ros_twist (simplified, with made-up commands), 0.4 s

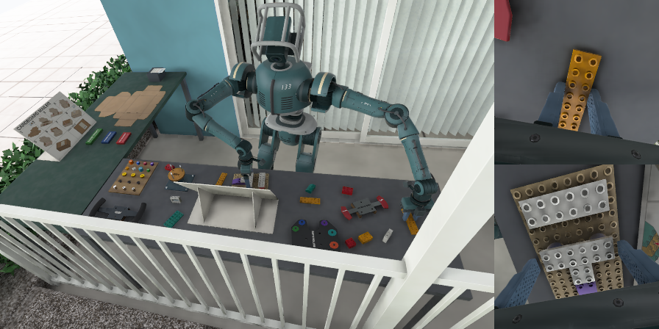R 379 -52 47, 0 0 -100, 93 37 0, 104. L 304 699 14, 1 0 -100, -43 90 -1, 31. Base. Camera 1177 515 1129, -57 -41 -71, -46 88 -13

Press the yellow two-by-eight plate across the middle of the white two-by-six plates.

right_twist: {linear: {x: 0.016, y: -0.116, z: 0.067}, angular: {x: -0.01, y: 0.02, z: -0.14}}
right_gripper: {position: 0.110}
left_twist: {linear: {x: 0.001, y: -0.002, z: 0.029}, angular: {x: 0.00, y: 0.00, z: -0.02}}
left_gripper: {position: 0.000}
cmd_vel: {linear: {x: 0.000, y: 0.000}, angular: {z: 0.000}}
